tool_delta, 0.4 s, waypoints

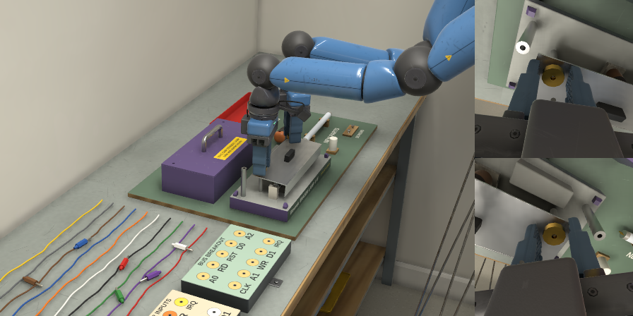R 152 764 1655, 0 100 0, -23 -1 97, 33. L 72 763 1483, 1 100 0, 26 0 97, 33. Base. Camera 873, 1 45 89, 100 -2 0

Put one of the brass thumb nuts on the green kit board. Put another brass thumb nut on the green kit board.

R500500499500500607500 L500500499501500607500 B500500500
